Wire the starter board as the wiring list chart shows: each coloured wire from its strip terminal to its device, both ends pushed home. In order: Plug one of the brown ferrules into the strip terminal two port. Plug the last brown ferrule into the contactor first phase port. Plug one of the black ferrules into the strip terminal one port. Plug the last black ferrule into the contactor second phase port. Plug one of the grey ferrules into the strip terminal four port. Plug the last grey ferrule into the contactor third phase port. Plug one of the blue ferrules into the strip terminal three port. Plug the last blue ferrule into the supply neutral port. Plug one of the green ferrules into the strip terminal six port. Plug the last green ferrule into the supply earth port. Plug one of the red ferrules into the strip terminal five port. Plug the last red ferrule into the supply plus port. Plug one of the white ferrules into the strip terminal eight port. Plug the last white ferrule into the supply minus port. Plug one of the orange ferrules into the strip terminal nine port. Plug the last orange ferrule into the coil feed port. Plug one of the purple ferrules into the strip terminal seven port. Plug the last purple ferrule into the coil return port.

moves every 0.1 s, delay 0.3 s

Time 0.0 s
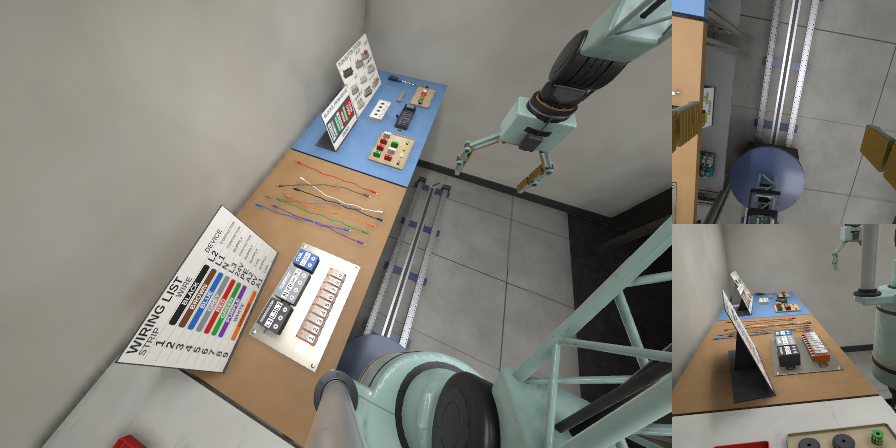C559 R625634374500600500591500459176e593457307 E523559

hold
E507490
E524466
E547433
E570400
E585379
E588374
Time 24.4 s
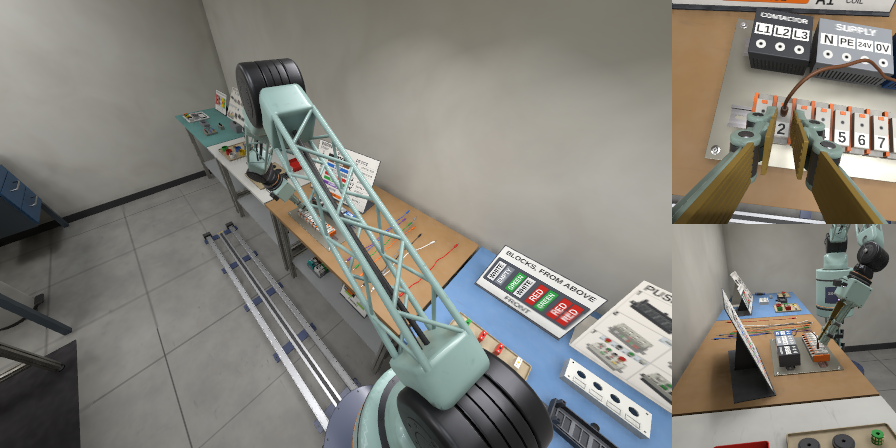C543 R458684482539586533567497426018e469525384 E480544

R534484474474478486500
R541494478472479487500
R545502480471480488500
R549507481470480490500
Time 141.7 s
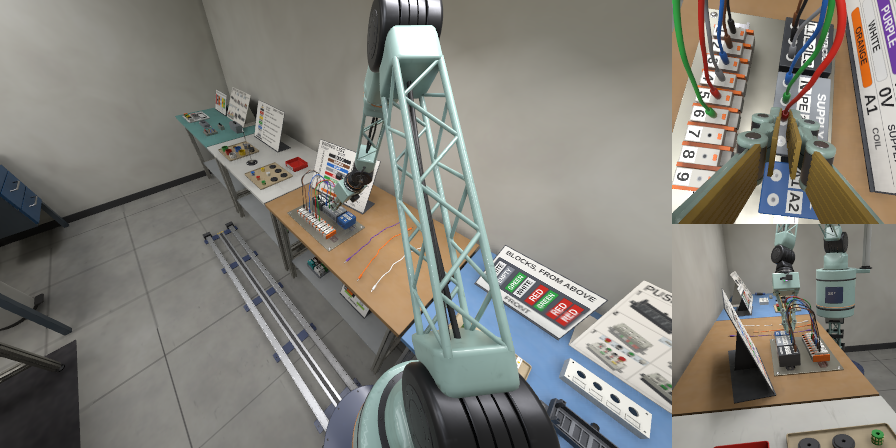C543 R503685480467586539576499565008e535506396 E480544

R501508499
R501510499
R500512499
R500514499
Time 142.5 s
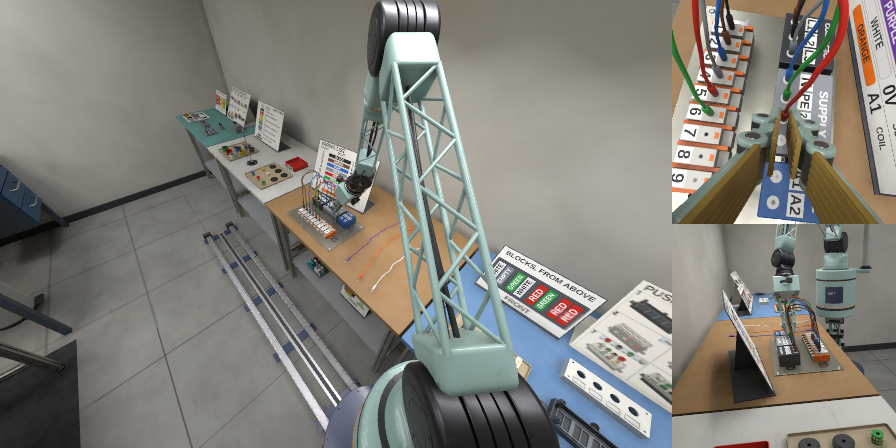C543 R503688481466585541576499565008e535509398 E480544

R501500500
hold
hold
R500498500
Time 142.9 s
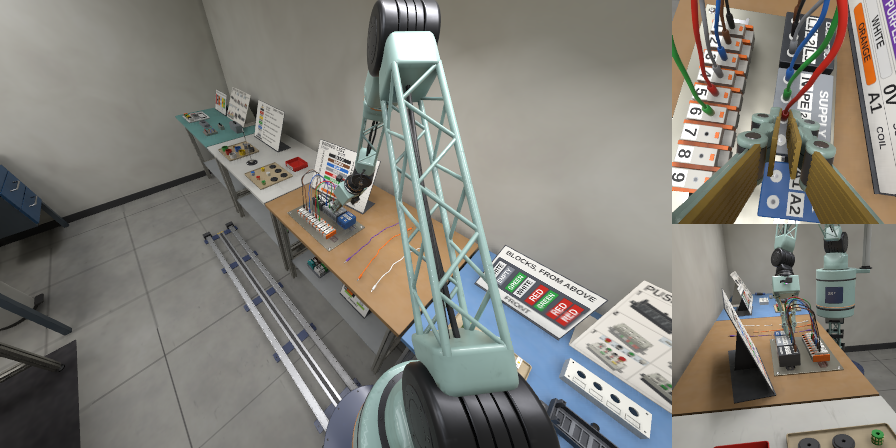C543 R503688480467586539576499565012e535508397 E480544

R501493498
R504487494
R510477488499502502500
R516470481497504505500
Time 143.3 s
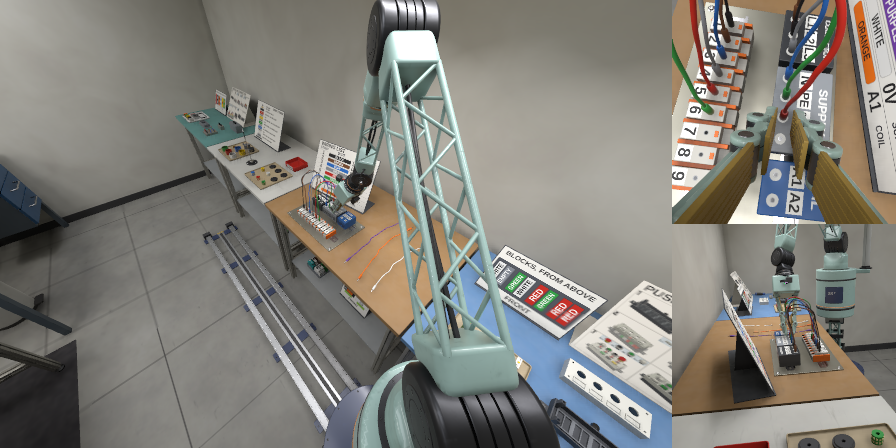C543 R503686480468586539576499565018e535507396 E480544

R523470472492508511500
R529474465488512515500
R530483460483514518500
R527491457480514519500
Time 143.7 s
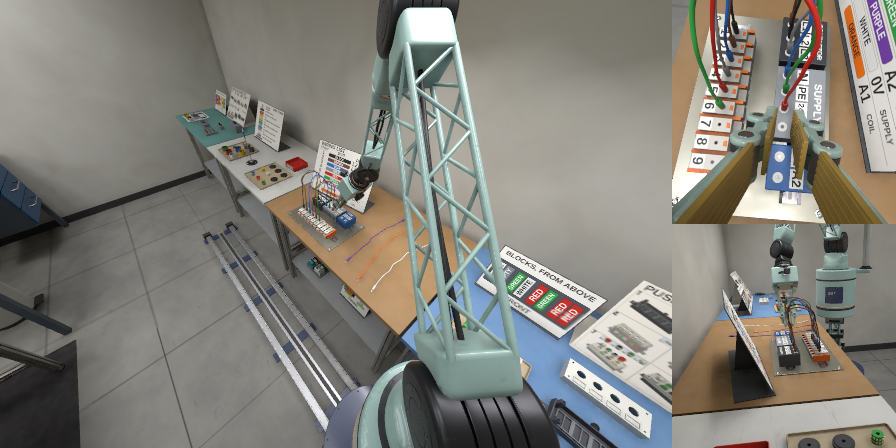C543 R511674471463585537581510557018e542497389 E480544

R526501455476513518500
R524507453474512517500
R523510452472512515500
R522511451470511513500
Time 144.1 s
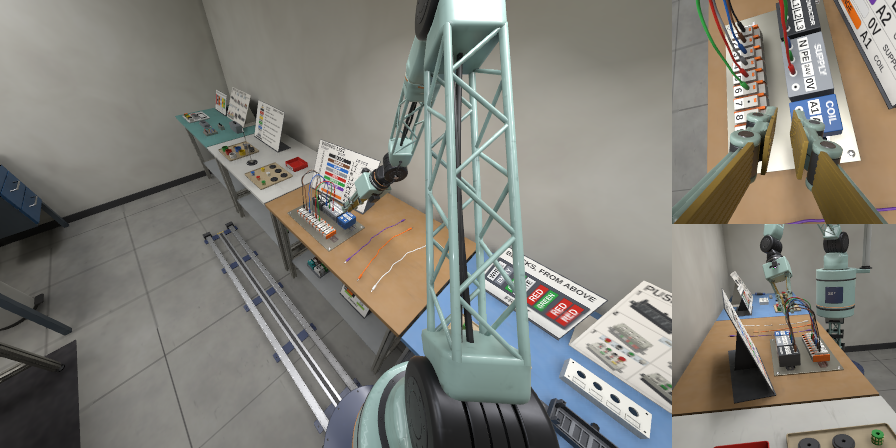C543 R521670456450583527585539535019e558493385 E480544

R523510450469510512500
R523511450467509509500
R523511450465508507500
R523511450463506503500
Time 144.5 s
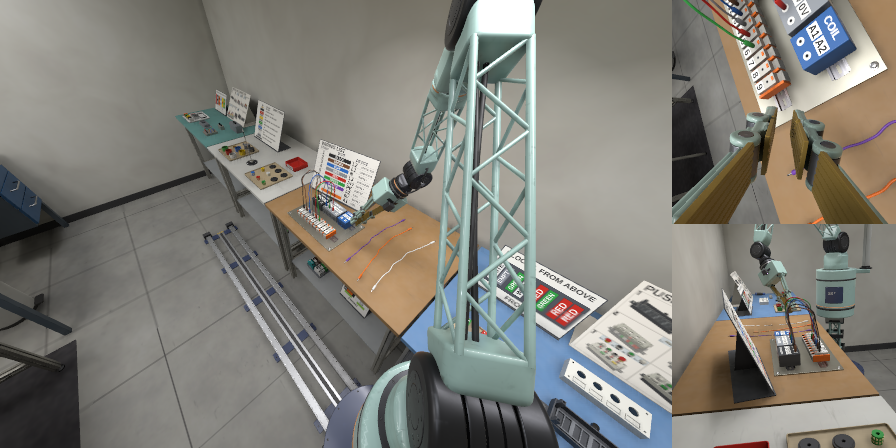C543 R530674435438578506578562500018e574498388 E480544

R525512449462504500500
R524511448461502496500
R525511447461501492500
R523513449462498488500
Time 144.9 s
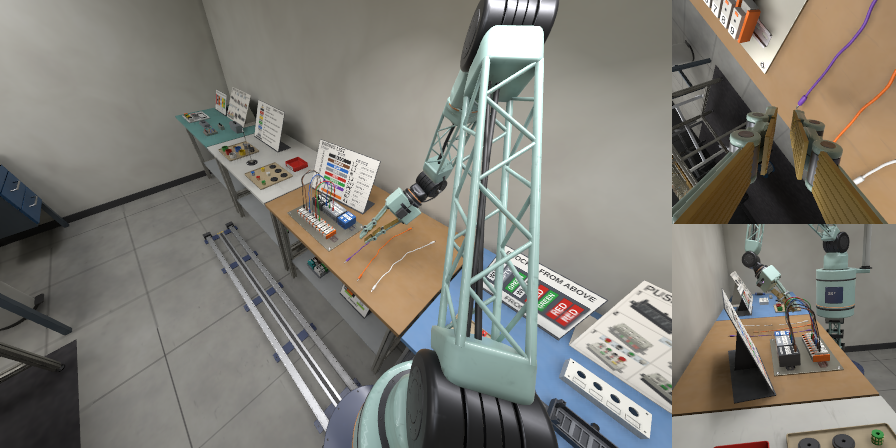C543 R539678415432570477572557460019e585509393 E480544

R522517452463496486500
R516523462470495487500
R509528472480494490500
R503527483489495494500
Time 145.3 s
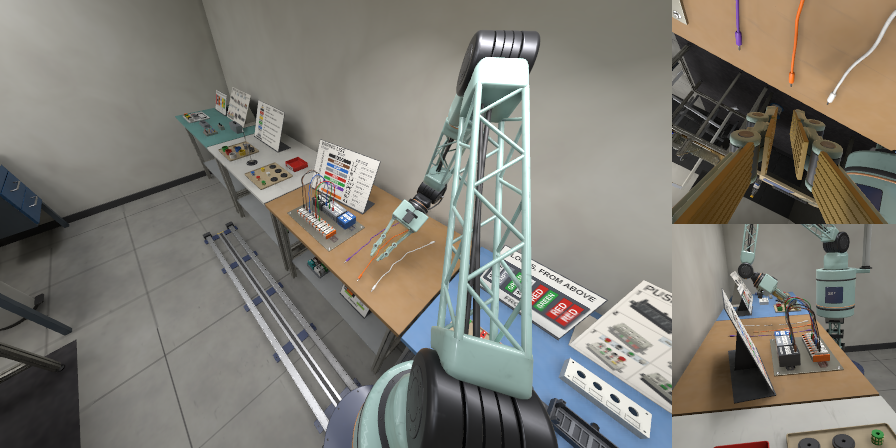C543 R550684391441556442576514437019e588524400 E480544

R500523491
R500513496
hold
hold
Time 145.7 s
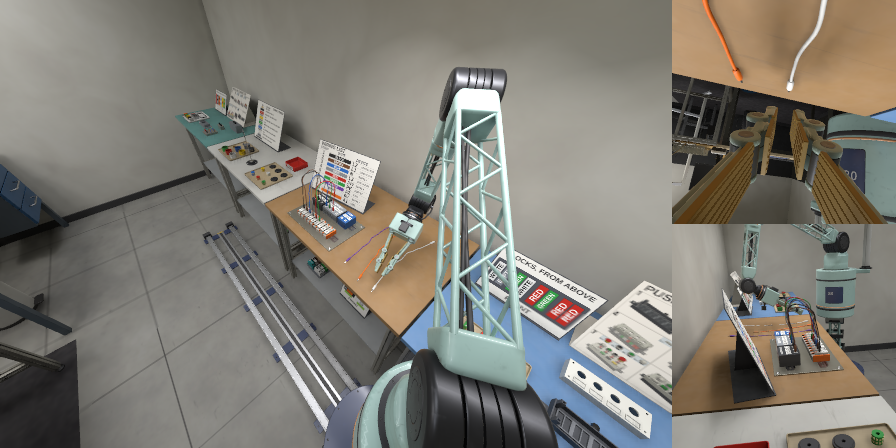C543 R551694386447550432579501439018e586539408 E480544

R497508496
R494516492
R492522489
R492522489500501500500
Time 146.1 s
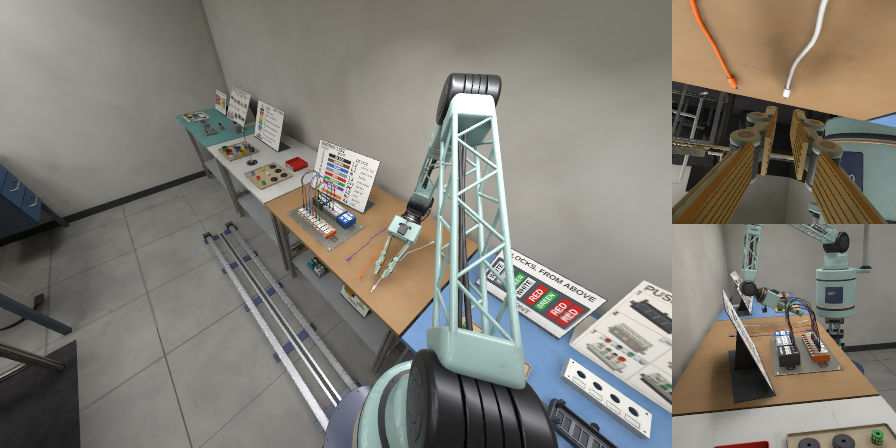C543 R550697384448551432580500440019e586540409 E480544

R494517492
R497510495
R499503498
hold
